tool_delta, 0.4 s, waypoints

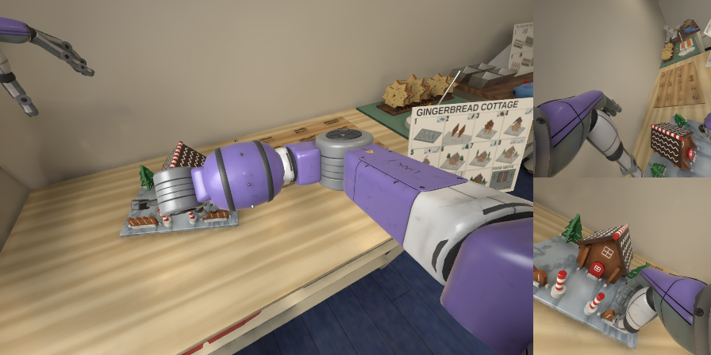R -166 441 318, 0 100 1, -5 -1 100, 20, tips 15 29 125, 24 64 125, 7 64 125, -10 40 66. L -376 137 364, 11 97 24, -40 26 -88, 96, tips 15 12 123, 21 -106 124, 4 -106 125, -13 -107 122. Base. Camera 512, 0 71 70, 100 0 0

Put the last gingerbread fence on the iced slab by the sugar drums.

R451513425506489496524t500488500i500512500m500512500r500500500 L500500500
